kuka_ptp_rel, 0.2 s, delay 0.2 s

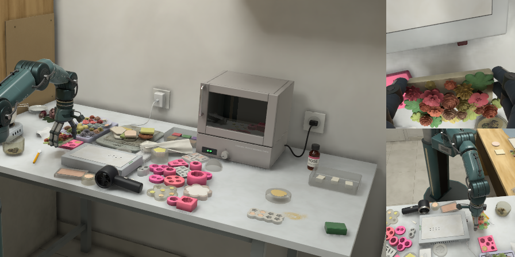R joints 52 -14 67 47 2 65 -167, 511 -379 70, 2 3 -100, -62 79 1, 91, tips 0 -54 122, 10 50 123, -10 52 123. Torso joints 635. Camera -1443 -41 818, 87 -38 -33, -38 -92 7

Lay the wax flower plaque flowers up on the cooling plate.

PTP_REL {A1 1.99, A2 -0.12, A3 -2.15, A4 3.17, A5 -0.11, A6 -1.46, A7 1.13}
GRIP(76.6)
